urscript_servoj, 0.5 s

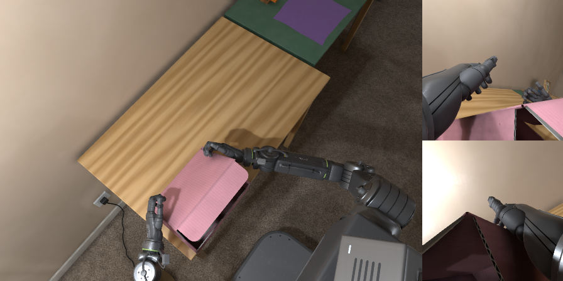R joints 2 33 -22 107 -29 10 138, 510 -103 184, 30 95 0, 92 -29 27, 0, tips 54 80 67, 19 68 88, 4 71 93, -11 66 89, -29 57 77. L joints 28 48 -46 101 -35 22 149, 513 76 196, -6 -96 -28, -92 16 -37, 0, tips 54 -80 67, 20 -68 88, 4 -71 94, -11 -66 89, -27 -58 77. Torso joints 711. Base. Camera 275 125 1116, 27 -29 -92, -78 -62 -4
servoj([0.0289, 0.5705, -0.3880, 1.8722, -0.4986, 0.1762, 2.4058]) # right
rq_move(255) # right
set_thumb([0.054, 0.080, 0.067]) # right
set_index([0.019, 0.068, 0.088]) # right
set_middle([0.004, 0.071, 0.093]) # right
set_ring([-0.011, 0.066, 0.089]) # right
set_little([-0.029, 0.057, 0.077]) # right
servoj([0.4922, 0.8296, -0.7970, 1.7576, -0.6102, 0.3823, 2.6056]) # left
rq_move(255) # left
set_thumb([0.054, -0.080, 0.067]) # left
set_index([0.020, -0.068, 0.088]) # left
set_middle([0.004, -0.071, 0.094]) # left
set_ring([-0.011, -0.066, 0.089]) # left
set_little([-0.027, -0.058, 0.077]) # left
set_torso([0.711])
set_base([0.000, 0.000, 0.0000])

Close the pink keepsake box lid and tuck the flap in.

servoj([0.0280, 0.5707, -0.3878, 1.8731, -0.4977, 0.1749, 2.4070]) # right
rq_move(253) # right
set_thumb([0.055, 0.079, 0.068]) # right
set_ring([-0.011, 0.065, 0.089]) # right
set_little([-0.031, 0.056, 0.077]) # right
servoj([0.7802, 0.8778, -1.0259, 1.7007, -0.7704, 0.6165, 2.7106]) # left
set_middle([0.004, -0.070, 0.094]) # left
set_ring([-0.011, -0.067, 0.090]) # left
set_base([0.000, 0.000, 0.0001])
